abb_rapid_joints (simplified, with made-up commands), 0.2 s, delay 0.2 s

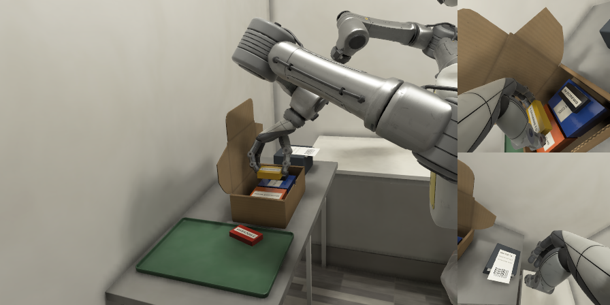R joints 33 99 -8 120 -99 81 -128, 530 -400 256, -1 -1 -100, 97 -25 -1, 24, tips 15 31 134, 25 71 135, 6 71 136, -11 71 131. L joints 116 15 -99 87 -100 88 -86, 585 -85 124, -4 35 -94, -99 -11 0, 62, tips 12 -11 134, 25 -89 135, 7 -90 136, -11 -85 132. Torso joints 634. Base. Camera 153 867 565, 48 -81 -34, -87 -48 -9
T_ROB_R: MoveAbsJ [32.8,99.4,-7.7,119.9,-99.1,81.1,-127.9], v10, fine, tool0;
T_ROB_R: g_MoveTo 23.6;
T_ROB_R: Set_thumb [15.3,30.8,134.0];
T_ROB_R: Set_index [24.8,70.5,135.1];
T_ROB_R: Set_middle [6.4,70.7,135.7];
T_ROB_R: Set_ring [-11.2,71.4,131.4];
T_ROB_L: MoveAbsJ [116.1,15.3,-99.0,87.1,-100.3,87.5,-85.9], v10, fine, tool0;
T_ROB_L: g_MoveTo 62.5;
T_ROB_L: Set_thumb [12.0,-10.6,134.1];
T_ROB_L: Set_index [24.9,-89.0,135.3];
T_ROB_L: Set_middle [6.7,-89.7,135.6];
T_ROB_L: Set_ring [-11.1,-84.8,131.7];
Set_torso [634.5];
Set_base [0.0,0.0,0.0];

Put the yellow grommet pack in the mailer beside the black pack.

T_ROB_R: MoveAbsJ [34.2,98.6,-8.2,120.1,-99.4,82.2,-127.9], v30, fine, tool0;
T_ROB_R: g_MoveTo 23.8;
T_ROB_R: Set_thumb [15.5,30.2,134.3];
T_ROB_R: Set_index [24.7,70.7,135.2];
T_ROB_R: Set_middle [6.3,71.1,135.4];
T_ROB_R: Set_ring [-11.2,71.5,131.4];
T_ROB_L: MoveAbsJ [116.1,12.1,-98.4,82.1,-100.2,87.5,-87.6], v100, fine, tool0;
T_ROB_L: g_MoveTo 47.9;
T_ROB_L: Set_thumb [11.0,-25.7,133.1];
T_ROB_L: Set_index [24.7,-80.5,135.3];
T_ROB_L: Set_middle [6.4,-84.3,135.0];
T_ROB_L: Set_ring [-11.1,-85.1,131.7];
Set_base [0.1,0.1,0.0];
